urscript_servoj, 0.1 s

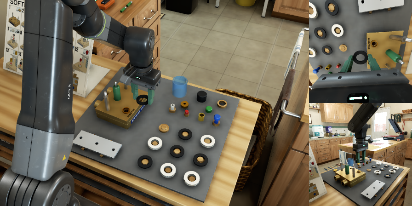R joints -9 40 92 0 48 9, 536 7 949, 0 0 -100, 0 100 0, 46. Torso joints 508. Base. Camera -120 -365 1677, 63 32 -71, 44 -90 -1
servoj([-0.1525, 0.6931, 1.6119, -0.0010, 0.8343, 0.1516])
rq_move(149)
set_torso([0.508])
set_base([0.000, 0.000, 0.0000])

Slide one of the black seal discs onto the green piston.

servoj([-0.2360, 0.6576, 1.5683, 0.0044, 0.9138, 0.2321])
rq_move(162)
